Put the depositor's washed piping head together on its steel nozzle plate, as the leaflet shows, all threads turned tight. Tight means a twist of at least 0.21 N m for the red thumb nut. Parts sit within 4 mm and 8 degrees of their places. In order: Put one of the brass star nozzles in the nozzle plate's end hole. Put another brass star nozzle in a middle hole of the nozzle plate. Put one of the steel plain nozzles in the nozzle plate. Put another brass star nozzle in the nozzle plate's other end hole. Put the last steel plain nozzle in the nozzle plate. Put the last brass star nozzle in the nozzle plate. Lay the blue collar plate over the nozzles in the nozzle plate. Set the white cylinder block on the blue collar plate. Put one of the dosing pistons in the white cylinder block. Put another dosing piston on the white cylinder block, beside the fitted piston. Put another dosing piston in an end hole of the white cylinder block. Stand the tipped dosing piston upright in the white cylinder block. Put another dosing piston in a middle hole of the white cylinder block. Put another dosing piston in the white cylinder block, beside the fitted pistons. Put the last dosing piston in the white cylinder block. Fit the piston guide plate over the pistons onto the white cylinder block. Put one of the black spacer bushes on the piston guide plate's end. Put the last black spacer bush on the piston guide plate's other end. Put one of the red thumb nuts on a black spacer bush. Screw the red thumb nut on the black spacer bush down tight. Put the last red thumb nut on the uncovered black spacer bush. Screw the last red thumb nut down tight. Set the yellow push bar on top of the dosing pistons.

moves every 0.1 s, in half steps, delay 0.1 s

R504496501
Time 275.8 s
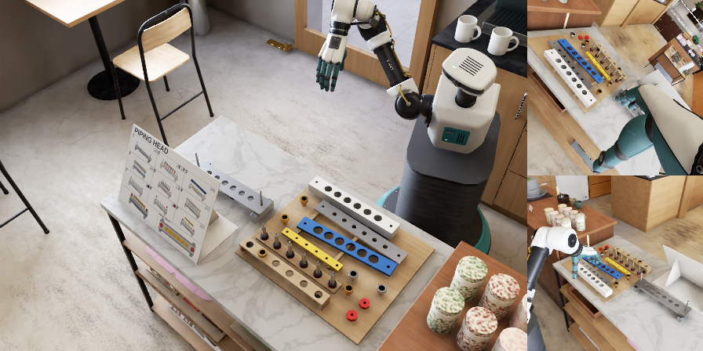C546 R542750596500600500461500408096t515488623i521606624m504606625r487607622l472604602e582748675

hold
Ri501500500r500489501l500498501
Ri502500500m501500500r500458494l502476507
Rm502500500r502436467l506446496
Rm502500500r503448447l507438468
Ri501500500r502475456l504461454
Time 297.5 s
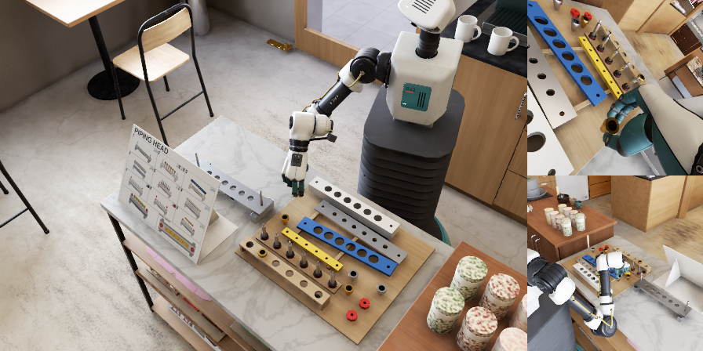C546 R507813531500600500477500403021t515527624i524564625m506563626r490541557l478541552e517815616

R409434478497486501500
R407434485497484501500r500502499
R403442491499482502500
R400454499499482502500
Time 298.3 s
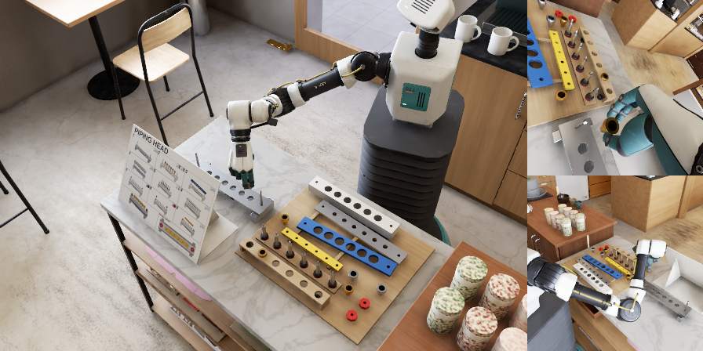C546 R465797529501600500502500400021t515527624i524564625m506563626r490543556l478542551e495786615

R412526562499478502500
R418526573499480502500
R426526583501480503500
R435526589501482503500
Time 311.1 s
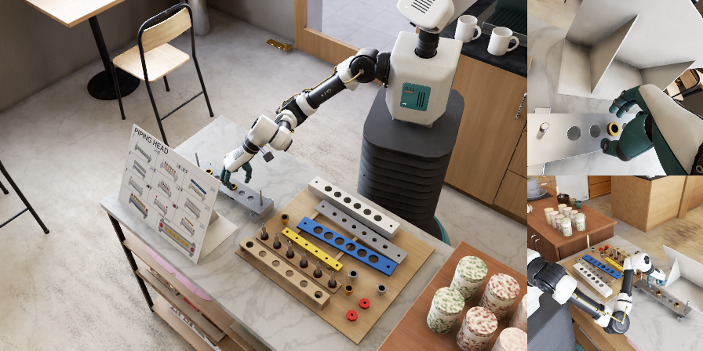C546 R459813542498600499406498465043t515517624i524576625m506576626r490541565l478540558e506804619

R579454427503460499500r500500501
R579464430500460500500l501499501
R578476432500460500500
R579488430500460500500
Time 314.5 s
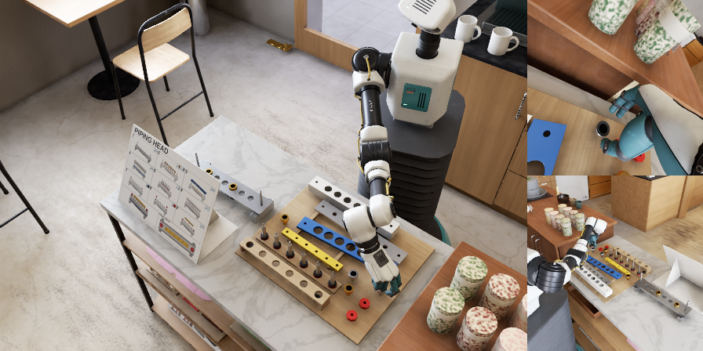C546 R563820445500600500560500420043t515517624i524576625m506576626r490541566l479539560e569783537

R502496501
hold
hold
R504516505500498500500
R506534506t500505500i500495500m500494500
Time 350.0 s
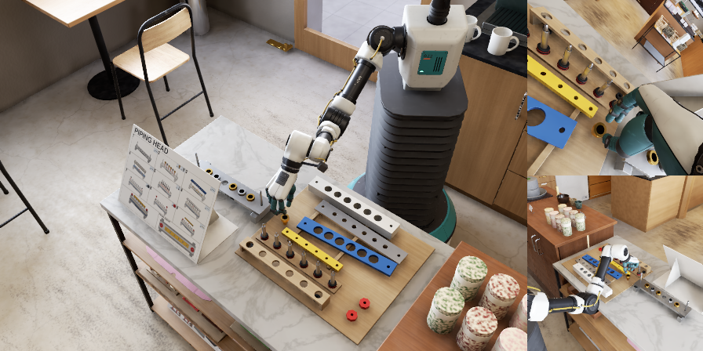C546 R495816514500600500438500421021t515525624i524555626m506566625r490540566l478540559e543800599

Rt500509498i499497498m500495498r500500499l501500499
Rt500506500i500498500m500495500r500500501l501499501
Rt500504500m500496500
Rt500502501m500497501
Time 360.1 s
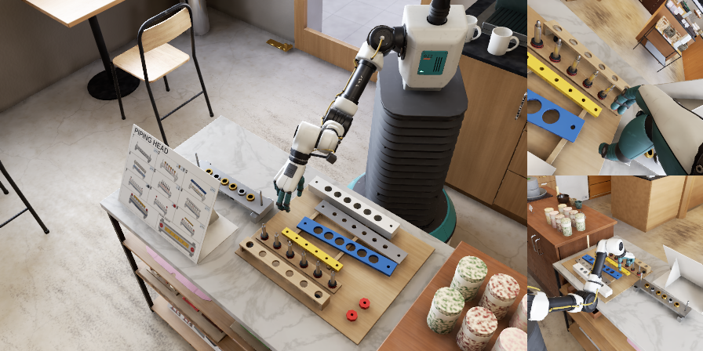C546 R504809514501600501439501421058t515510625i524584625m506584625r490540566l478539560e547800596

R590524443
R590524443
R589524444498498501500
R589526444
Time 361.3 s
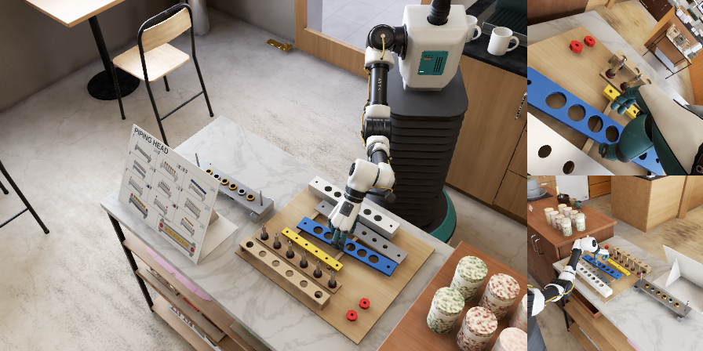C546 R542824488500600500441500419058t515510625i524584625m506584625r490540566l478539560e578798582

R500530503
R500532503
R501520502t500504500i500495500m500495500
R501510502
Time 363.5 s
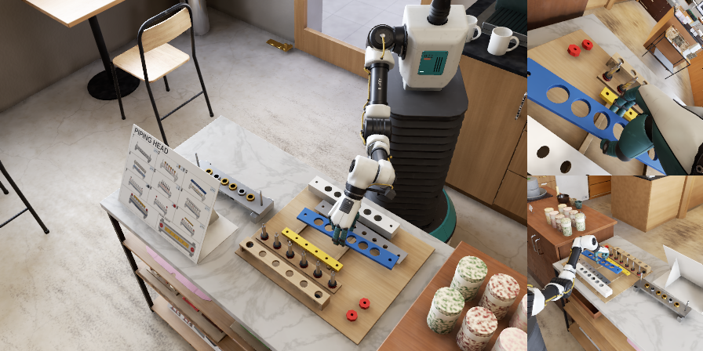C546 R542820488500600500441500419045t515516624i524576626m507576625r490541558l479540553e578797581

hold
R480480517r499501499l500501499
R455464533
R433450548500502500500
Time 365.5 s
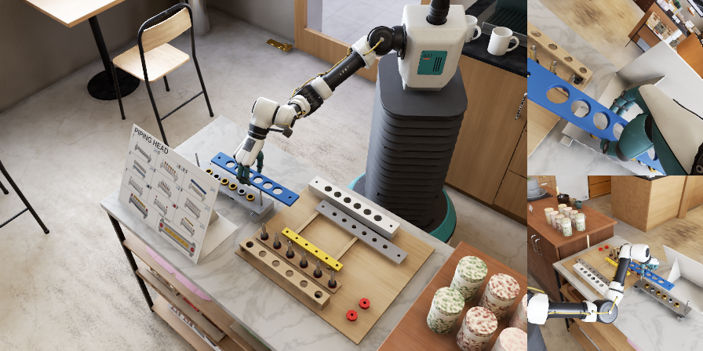C546 R468800537501600498437499422045t515516624i524576626m507576625r490542556l478542551e519788620

R415498561498504501500
R432508549
R451518536
R477514519
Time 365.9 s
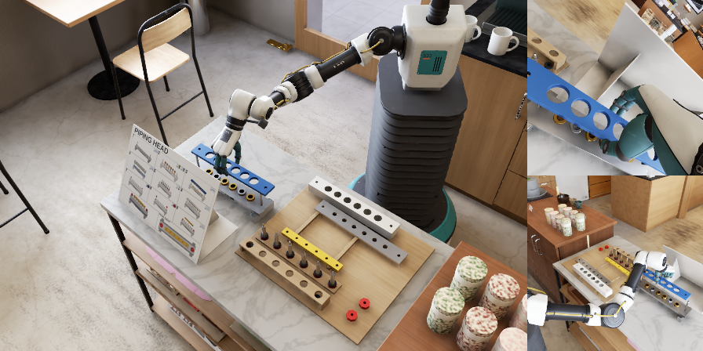C546 R450801549501600498436499423045t515516624i524576626m507576625r490542556l478542551e512780629

hold
hold
hold
hold
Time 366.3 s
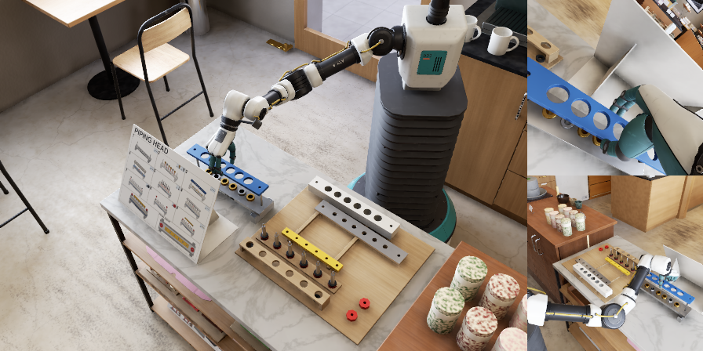C546 R447803551501600498436499423045t515516624i524576626m507576625r490542556l478542551e511779631

hold
R505498503
R505500503
R504506505
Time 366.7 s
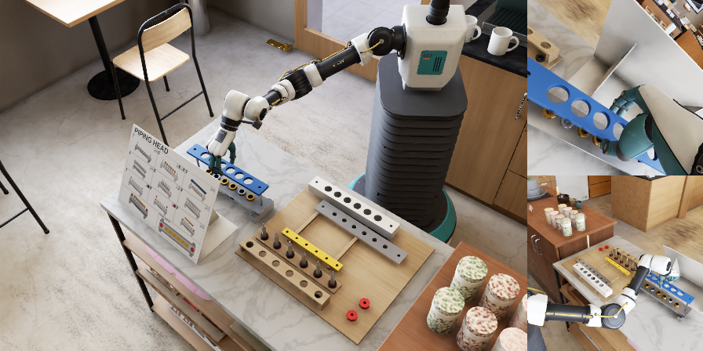C546 R447803551501600498436499423045t515516624i524576626m507576625r490542556l478542551e511780631

R503510503
R504514502
R504514502
hold
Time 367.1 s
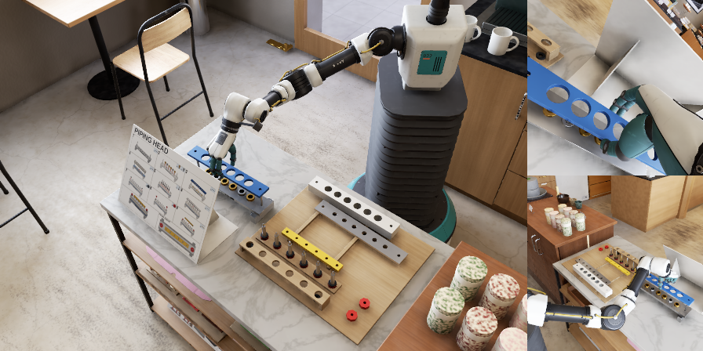C546 R447806551501600498436499423045t515516624i524576626m507576625r490542556l478542551e511780632

R503498503
hold
hold
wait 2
R504494505
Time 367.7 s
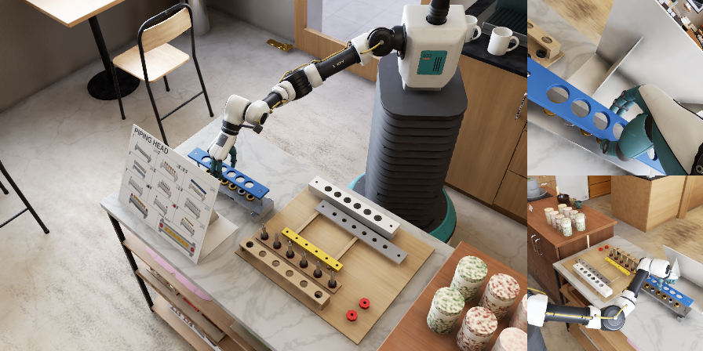C546 R447808551501600498436499423045t515516624i524576626m507576625r490542556l478542551e512781632

hold
hold
hold
R504514502
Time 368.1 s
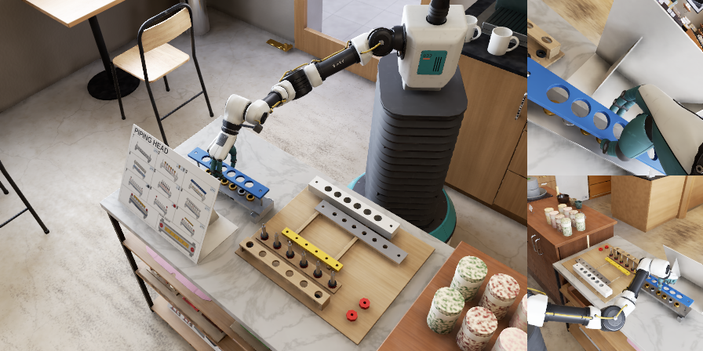C546 R447808552501600498436499423045t515516624i524576626m507576625r490542556l478542551e511781633

R504532502
R504546505
R503544503
R503542503
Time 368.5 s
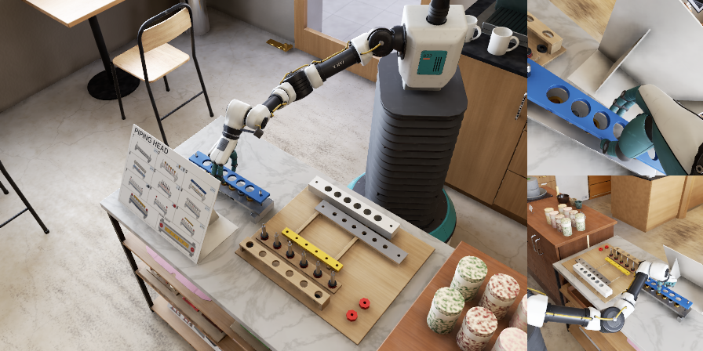C546 R447814552501600498436499423045t515516624i524576626m507576625r490542556l478542551e512783633

R504536502t501512498i500493499m499493498r500501500
R504522502t500504500i500498500m500498500r500501500
R503508503t500499500i500501500m500501500r500499500
R504506505502500499500t500497500i500504500m500504500r500499500
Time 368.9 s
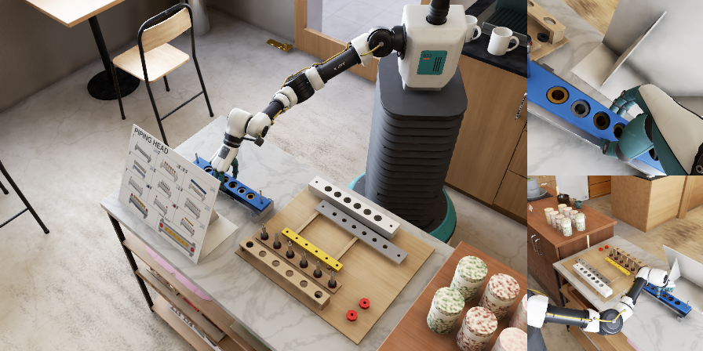C546 R447822551501600497436498423045t515515624i524576626m506576625r490543556l478542551e513786633

Rt500496500i500506500m500505500
Rt500492500i500509500m500509500r500499504l500498503
Rt500495500i500506500m500507500l500499503
Ri500503500m500506500r500499507l501498506
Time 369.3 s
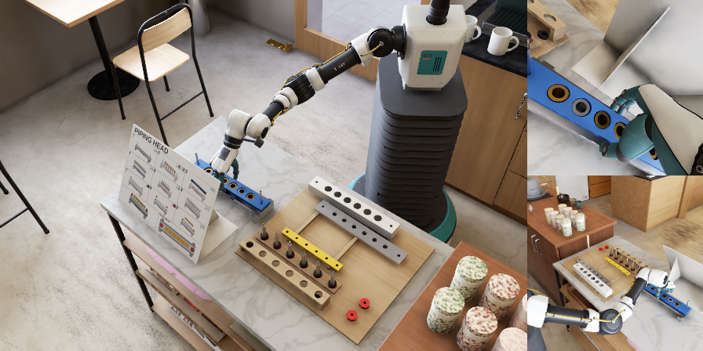C546 R447823552501600498436499423056t515511624i524583626m506582625r490542557l478542551e514786633

R506490500t500499500m500502500l501499503
R514470498m500499500r500500504l501498504
R532450494m500499500r500500502l501499503
R562448490501502502500r500500502
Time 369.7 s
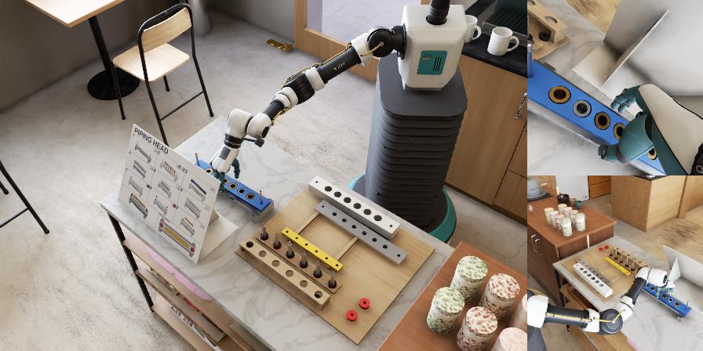C546 R448821551501600498436499423063t515508624i524586626m506587625r490541563l478539556e513786633

R588458484r500500502
R601466478l500500501
R603468476
R604472475
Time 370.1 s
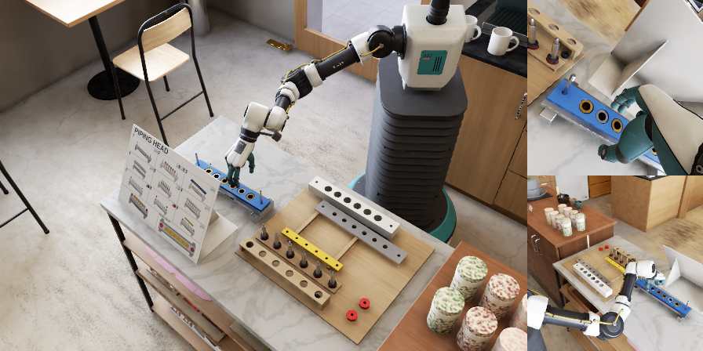C546 R464813548500600499435499424063t515508624i524586626m506586625r490541566l479539559e512785639

R604474475500502500500
R606484474
R604494475
R606502474
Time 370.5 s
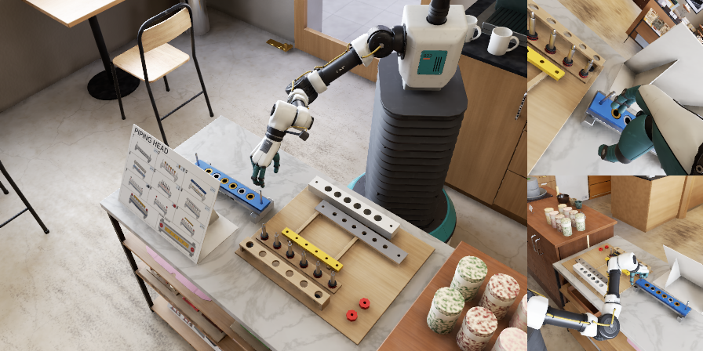C546 R485808542500600498434499425063t515508624i524586626m506586625r490541566l479539559e518794634

R604506475502502499500
R604510475
R606510474
R604510475501500502500
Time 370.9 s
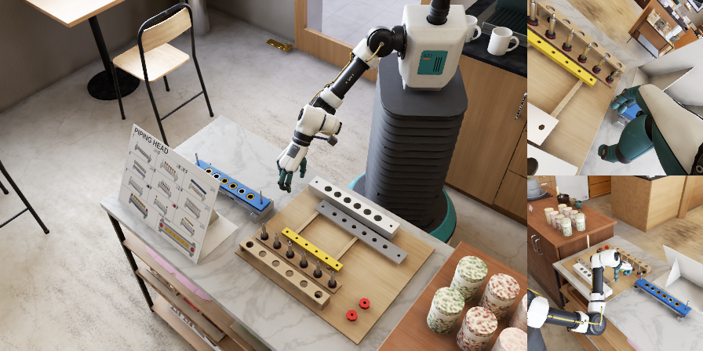C546 R507810537500600499434499425063t515508624i524586626m506586625r490541566l479539559e535808620

R606512477
R606512477501502502500
R604512475
R602514475
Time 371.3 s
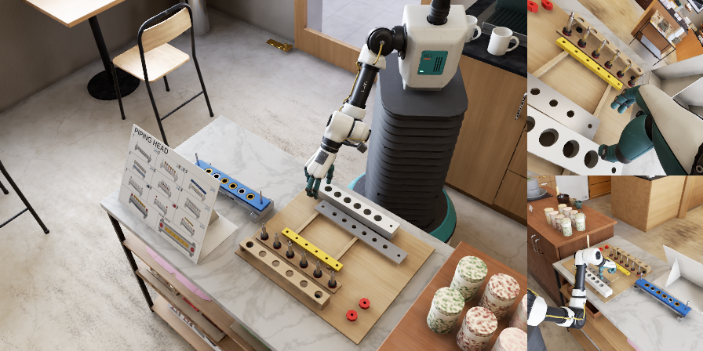C546 R529813531500600499433499426063t515508624i524586626m506586625r490541566l479539559e561818608

R598518477
R578522481
R555526488
R527520495
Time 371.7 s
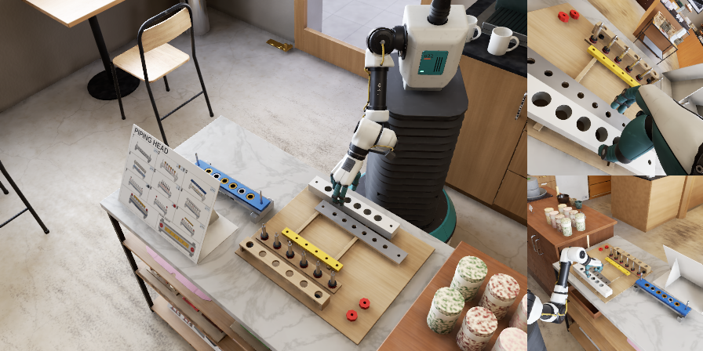C546 R548817526499600499433499426063t515508624i524586626m506586625r490541566l479539559e585820602

hold
R501498502500502500500
hold
R503496500500500500500
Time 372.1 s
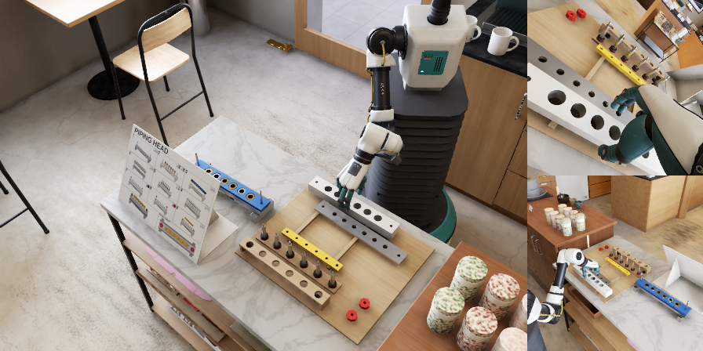C546 R552820525499600500432499426063t515508624i524586626m506586625r490541566l479539559e589820603

R501500502
R501516502
R501532502502500499500t500505500i500496500m500495500
R501534502
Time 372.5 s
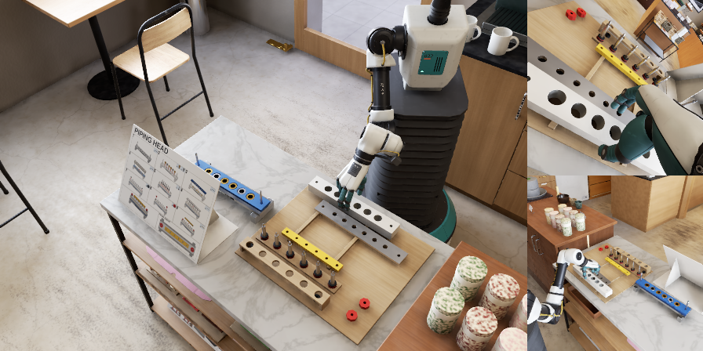C546 R552822525499600500433499426063t515508624i524586626m506586625r490541566l479539559e589821604

R501524502t500505500i500496500m500495500
Rt500504500i500495500m500495500
R503500500t500504500i500495500m500495500
Rt500504500i500495500m500495500
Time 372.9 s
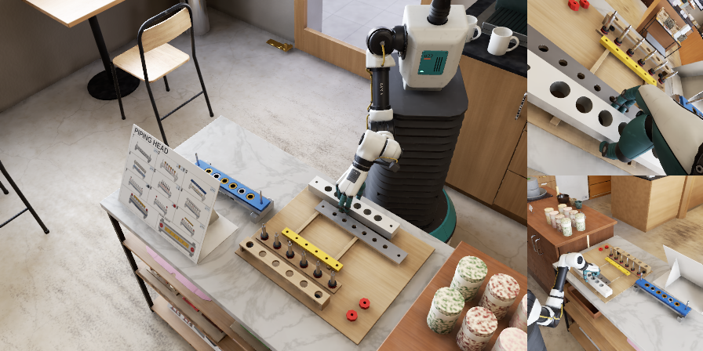C546 R551828525500600501432501426052t515513624i524581626m506580625r490541566l479539559e588822607

Rt500504500i500495500m500495500
Rt500499500i500498500m500500499
Rt501508499i499496499m500496499r500500499l500501499
Rt501517497i499492498m500492497r500500497l501501498
Rt502524495i499489498m500489497l501500497
R501488502i499489498r500500497l501500497
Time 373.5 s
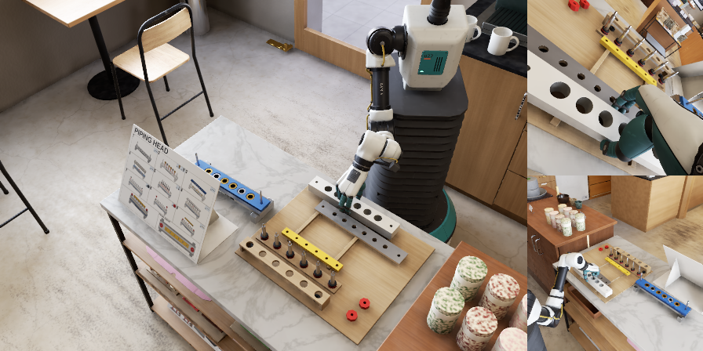C546 R552828525500600500432500426045t515516624i524576625m506577625r490541565l479539559e588822607

R501478502t502524495i499487498m499488497r500500497
R501466502l501500498
R501454502r500500497l500500498
R504444502
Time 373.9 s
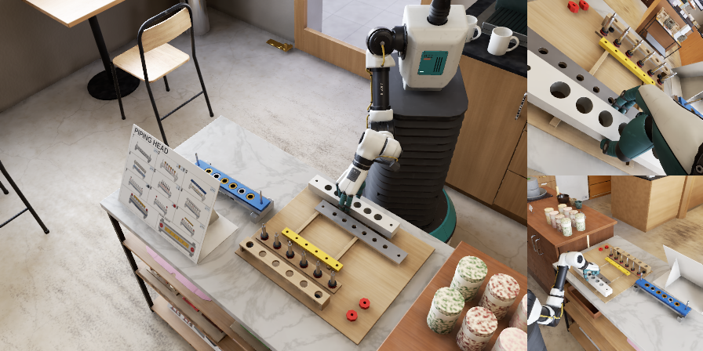C546 R551825525500600501433501426044t515516624i524576625m506576625r490540561l479539555e588822605

R504444502i499488498r500501497l500500498
R501460502
Rt501524495r500501497l500501498
hold
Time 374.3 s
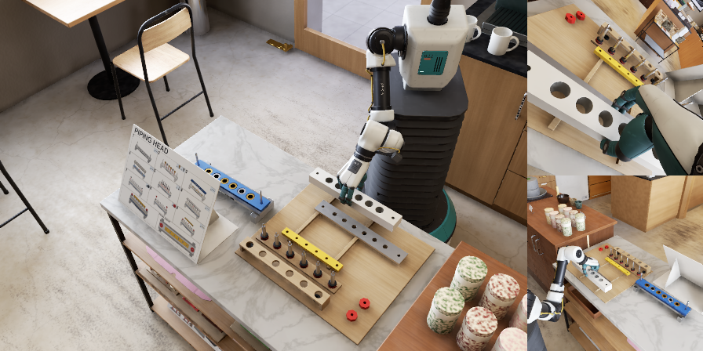C546 R552817525500600500433500426044t515516624i524576625m506576625r490541558l479539553e588818601

hold
Rr500501499l500501499
hold
hold
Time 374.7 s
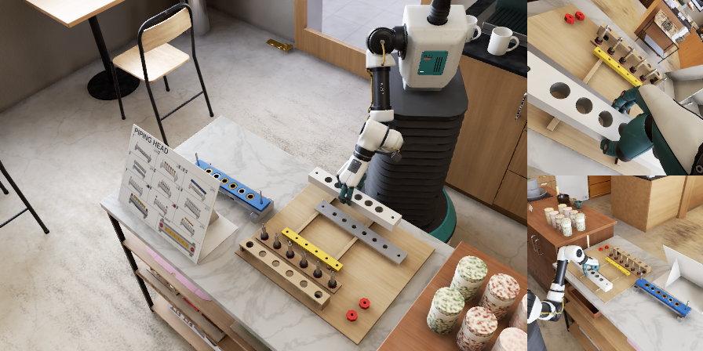C546 R551817525500600500432500426044t515516624i524576625m506576625r490542556l478541551e588818601

R503494500
hold
hold
hold
R472484510
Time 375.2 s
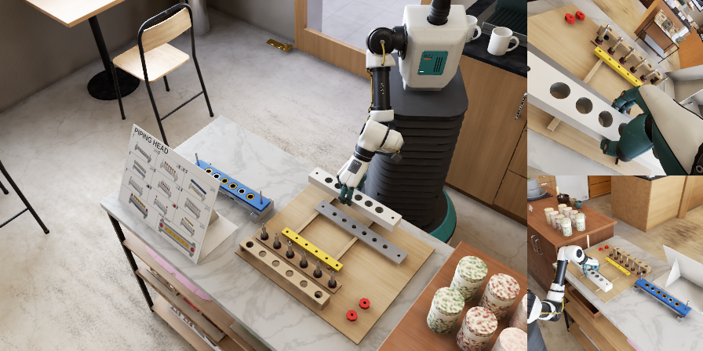C546 R551817525500600501432500426044t515516624i524576625m506576625r490542556l478541551e588818601

R440476519
R411468525
R400466527499498498500
R395464528
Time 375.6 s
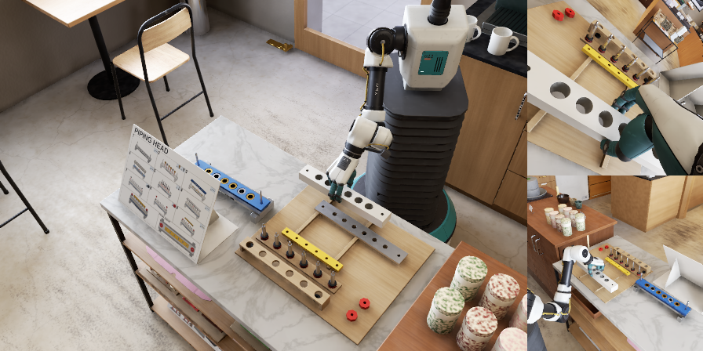C546 R541814528500600501433500426044t515516624i524576625m506576625r490542556l478541551e575818602

R395464531
R397466529
R395468531498498501500
R392468530
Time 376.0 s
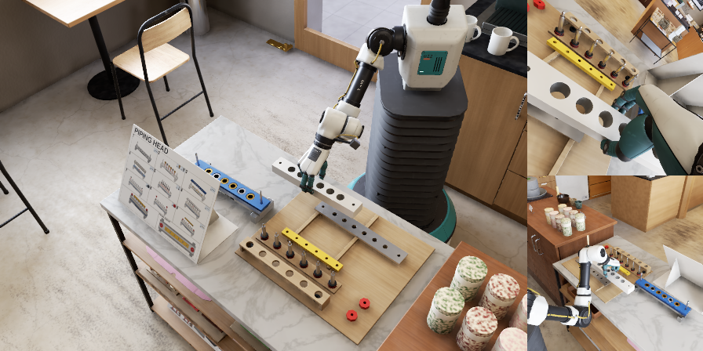C546 R518809533501600500433501426044t515516624i524576625m506576625r490542556l478541551e547813610

R392468530
R394468529
R395470531500498500500
R397472529
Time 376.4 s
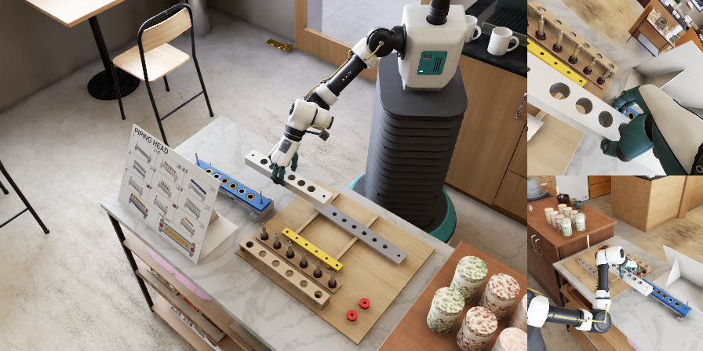C546 R495804539501600500434501425044t515516624i524576625m506576625r490542556l478541551e524799624

R394472529
R392474530
R394476529
R392476530498498501500
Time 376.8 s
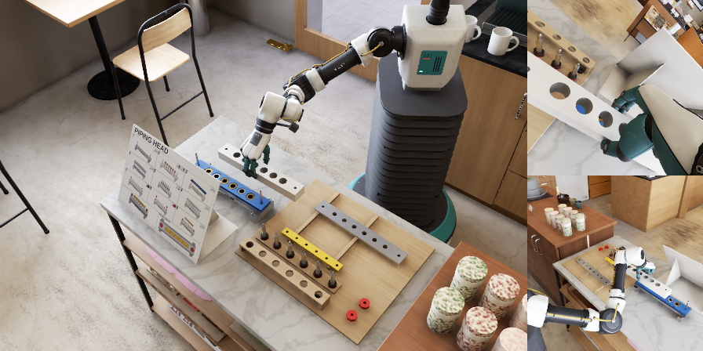C546 R473800545502600500435501424044t514516624i524576625m506576625r490542556l478541551e513785632

R398482528
R418494524
R445508518
R472506510
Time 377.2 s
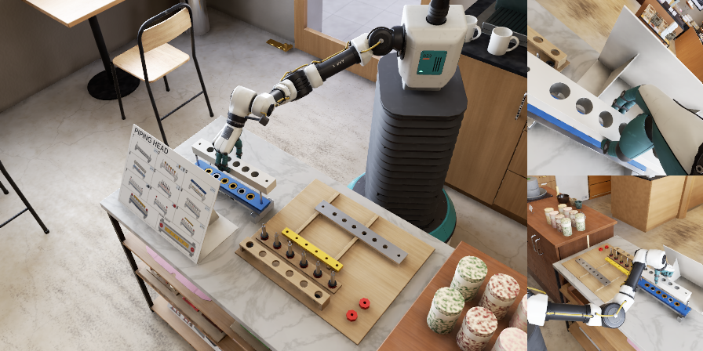C546 R451798550502600500435501424044t514516624i524576625m506576625r490542556l478541551e512779629

R494498505
hold
hold
hold
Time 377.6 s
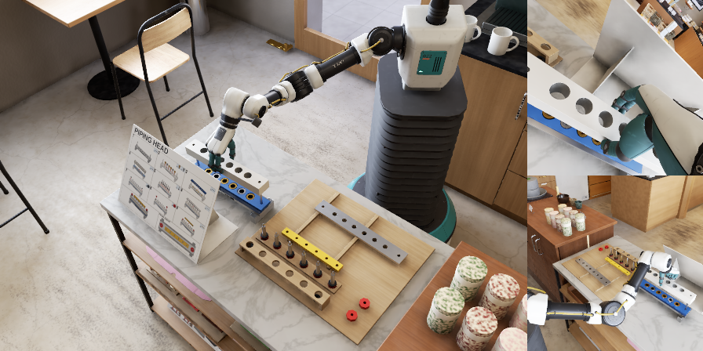C546 R447800551501600500435501424044t514516624i524576625m506576625r490542556l478541551e512779627

hold
R504496502
R504498502
R505502503
R504506505
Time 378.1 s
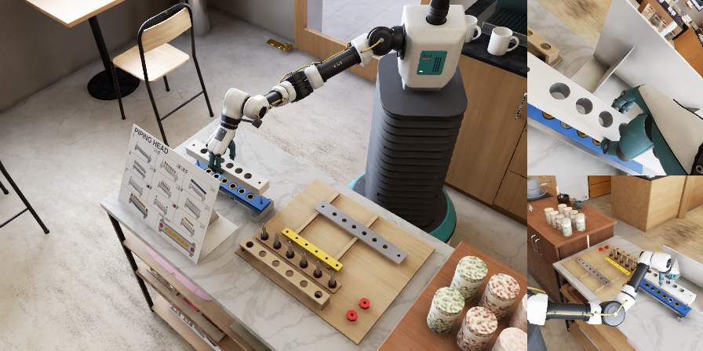C546 R447801551501600500435501424044t514516624i524576625m506576625r490542556l478541551e512779627

R504510505
R503510503
R504502502
R505496503
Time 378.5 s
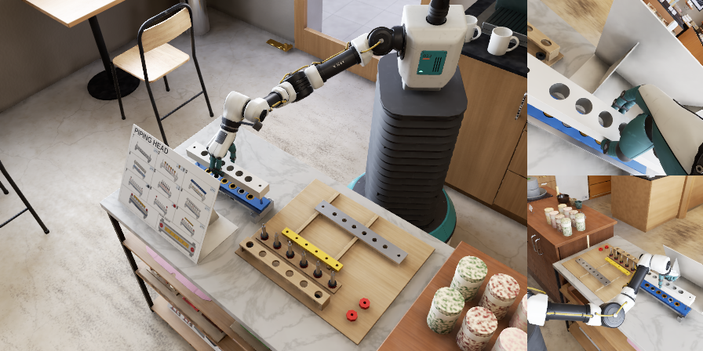C546 R447804551501600500435501424044t514516624i524576625m506576625r490542556l478541551e512780628

hold
hold
hold
hold
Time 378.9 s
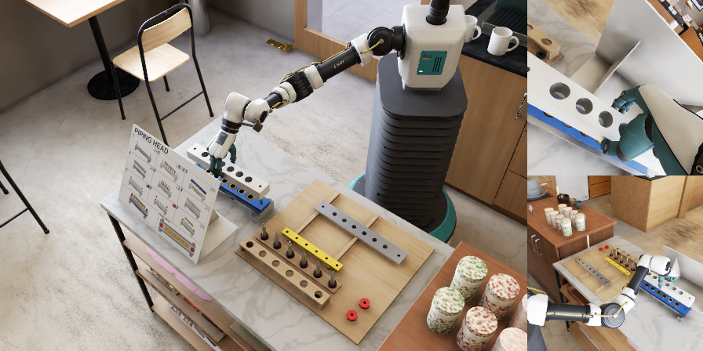C546 R447805551501600500435501424044t514516624i524576625m506576625r490542556l478541551e512781629

hold
R504490505
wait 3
R504506505
R504522505
